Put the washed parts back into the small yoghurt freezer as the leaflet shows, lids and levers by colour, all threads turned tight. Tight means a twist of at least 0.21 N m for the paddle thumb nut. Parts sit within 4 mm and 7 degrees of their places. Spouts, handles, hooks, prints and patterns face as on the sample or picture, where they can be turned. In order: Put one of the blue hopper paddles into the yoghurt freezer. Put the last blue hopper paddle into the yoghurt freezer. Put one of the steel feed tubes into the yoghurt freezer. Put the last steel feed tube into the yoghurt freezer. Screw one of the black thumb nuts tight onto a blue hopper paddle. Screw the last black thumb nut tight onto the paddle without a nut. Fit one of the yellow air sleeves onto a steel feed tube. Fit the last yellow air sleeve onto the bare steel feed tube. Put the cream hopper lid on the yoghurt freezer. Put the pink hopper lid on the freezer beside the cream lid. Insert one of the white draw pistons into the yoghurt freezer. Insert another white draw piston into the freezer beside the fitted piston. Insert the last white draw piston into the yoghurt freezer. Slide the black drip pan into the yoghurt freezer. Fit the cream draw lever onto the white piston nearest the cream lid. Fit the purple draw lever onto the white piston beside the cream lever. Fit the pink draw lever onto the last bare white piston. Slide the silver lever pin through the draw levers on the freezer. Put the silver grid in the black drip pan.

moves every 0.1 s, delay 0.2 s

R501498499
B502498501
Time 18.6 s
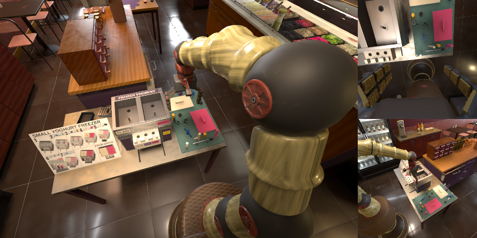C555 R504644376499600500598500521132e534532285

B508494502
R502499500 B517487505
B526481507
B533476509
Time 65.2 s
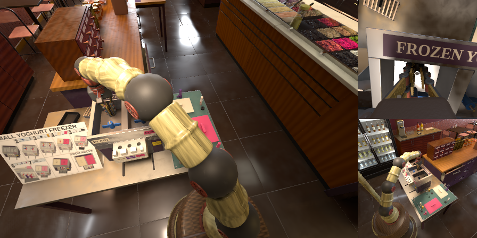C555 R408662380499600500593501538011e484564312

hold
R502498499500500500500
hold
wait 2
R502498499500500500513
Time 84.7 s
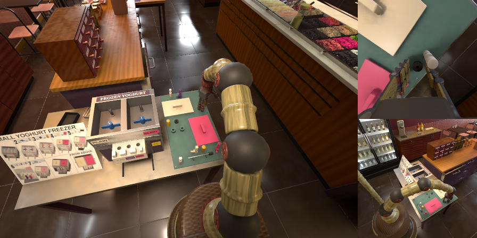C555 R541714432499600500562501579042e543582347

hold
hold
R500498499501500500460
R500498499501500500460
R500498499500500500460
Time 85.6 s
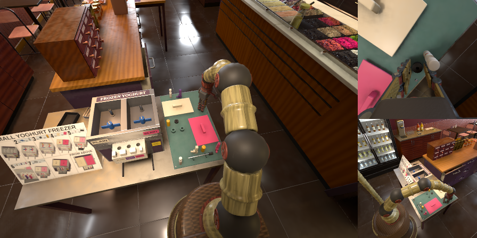C555 R541714432499600501562500579027e543582347

hold
hold
hold
hold
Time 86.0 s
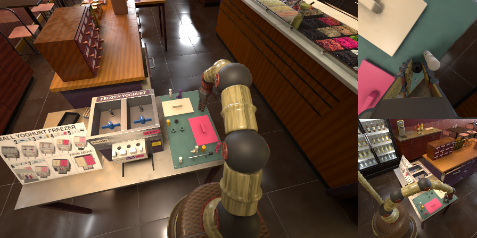C555 R541714432499600501562500579026e543582347

hold
R498486497
R495473494
R488459486
R481456476499499500500
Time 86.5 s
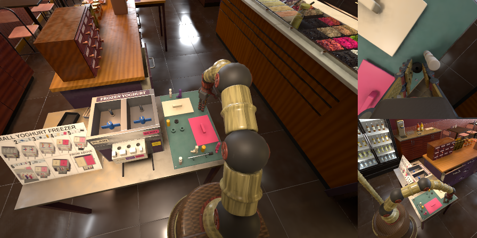C555 R541712431499600501562500579026e542578345

R474455472499498500500
R471456470499498500500
R470457470499497500500
R470456471499495500500
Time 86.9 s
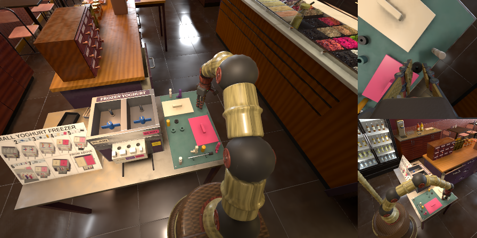C555 R533695423499600501560499580026e538564334

R468457472499494500500
R467458473499493500500
R465458475499491501500
R463458476499490501500
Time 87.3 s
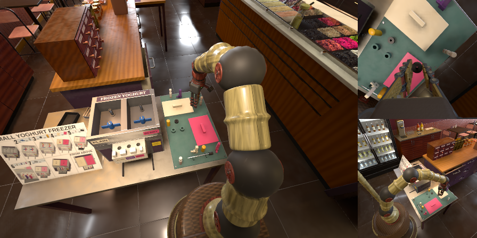C555 R521678412500600501555499583026e533552321

R461459478499489501500
R460461478499488500500
R459462480499488500500
R458463480500488500500
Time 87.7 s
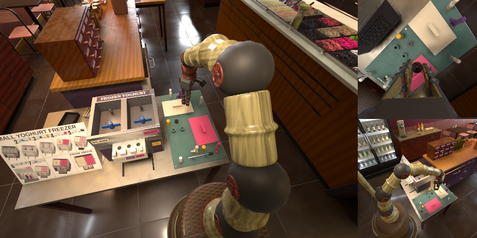C555 R506662403499600501543499590026e529545310

R457464480500489501500
R457465480499490501500
R456466480499491501500
R454469479499491500500
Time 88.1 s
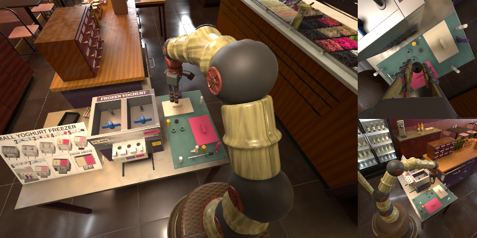C555 R489648395500600501528499596026e525541302

R452475477500491500500
R450479476500491501500
R450485475499491501500
R449489475499490501500
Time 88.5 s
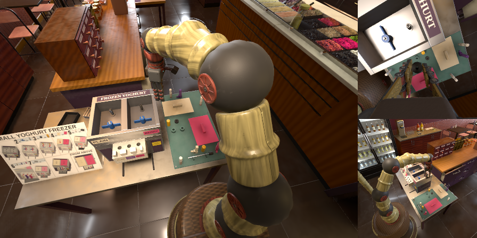C555 R470637386500600501516499599026e520539297

R448495476500488501500
R448499475500487501500
R448504474500487501500
R449506474500486501500
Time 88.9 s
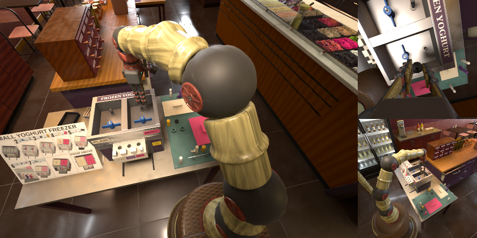C555 R449634376500600501500499600026e512540296

R449510475500486501500
R450511476500485501500
R452515476500485501500
R457517478500485501500
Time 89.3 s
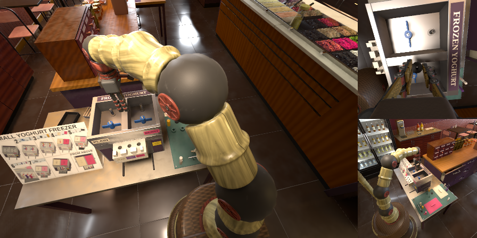C555 R428637366500600501482499598026e502544296

R470519485500489501500
R485519492499493501500
R497512497
R502503499500499501500
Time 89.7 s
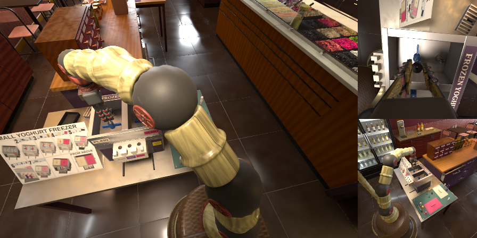C554 R413645359500600501464499593026e494549296

hold
hold
hold
hold
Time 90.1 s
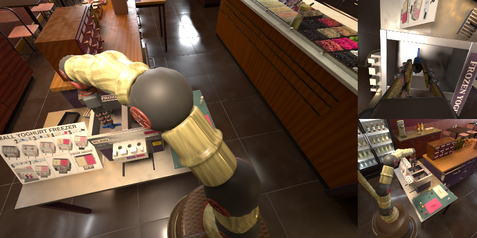C555 R412647358499600500462499593026e493549296

hold
R503498500
hold
hold
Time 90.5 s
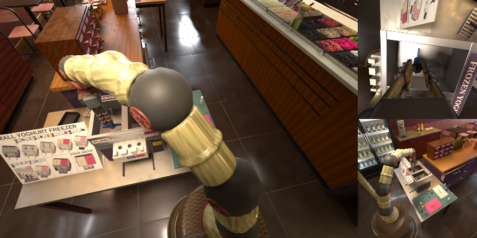C555 R412647359499600500463500593026e494549296

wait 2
R501500499
R501502500
R501504500
R501504500
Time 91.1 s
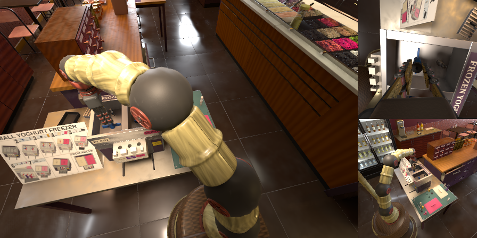C555 R413648359499600500463500593026e493549297

R501504499
R501504499
R501506499
R501497499
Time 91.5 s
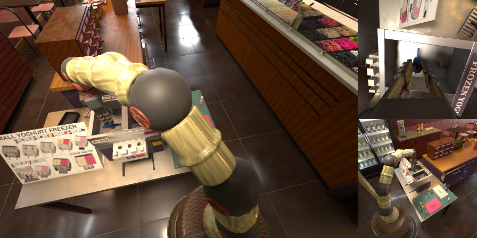C554 R412649359499600500463500593026e493550297

hold
R501491500
hold
hold
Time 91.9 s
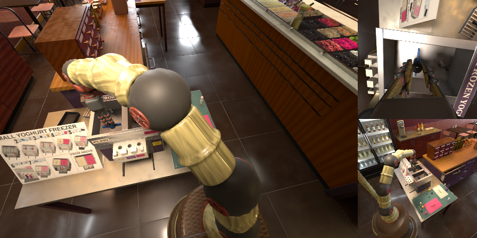C555 R413651358500600500463500593026e493550297

hold
hold
R501500499
hold
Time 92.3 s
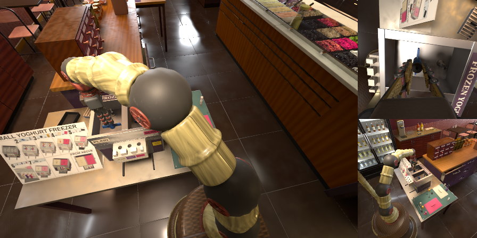C555 R412649359499600500463500593026e493550297

hold
R502500499
hold
R501500500
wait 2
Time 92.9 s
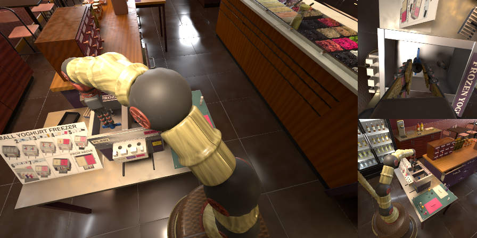C555 R413650359499600500463500593026e493550297

R500497499
R501497498
hold
R502498499
hold
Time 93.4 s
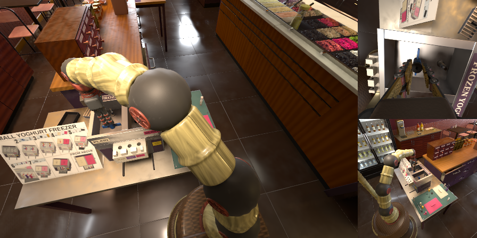C555 R412650359499600500463500593026e493549297

hold
R502500499
R501502499
R501504499
R501504499
R501498499
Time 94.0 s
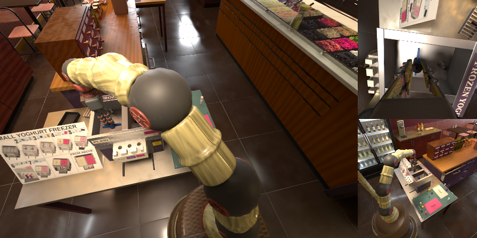C555 R413651359499600500463500593026e493550297

hold
hold
hold
hold
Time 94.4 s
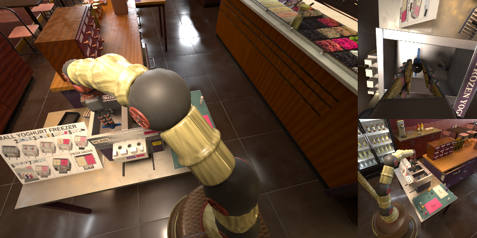C555 R413651359499600500463500593026e493550297

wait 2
R501499500500511501500
R501500500500528501500
R501502500500541500500
R501502499500545500500
R501502499500546500500
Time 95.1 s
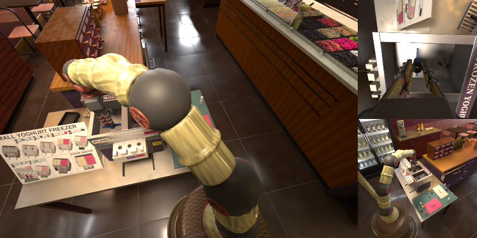C554 R412651359499600500486500599026e492550297

R501502499500546500500
R501502499500546500500
R500502499500546500500
R500502499500546500500
